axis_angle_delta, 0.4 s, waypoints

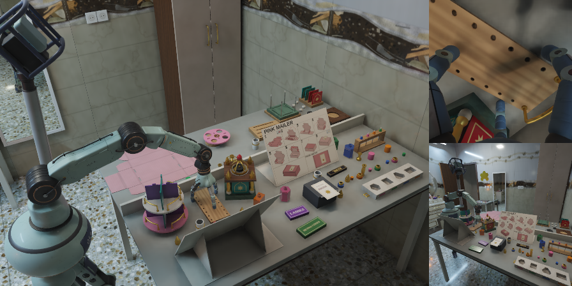R 618 189 26, 5 -15 -99, -35 92 -16, 126, tips 0 -71 147, 62 35 147, -61 35 147. Base. Camera 557 -1178 1271, 6 83 -56, 99 -10 -4

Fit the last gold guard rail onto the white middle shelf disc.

position: 0.1 0.0 9.0; rotation: -0.91 -0.40 -0.03 0.4; gripper: 10.0; thumb: 0.0 1.3 0.0; index: -1.1 -0.6 0.0; middle: 1.3 -0.7 0.0
base: 0.0 0.0 0.0
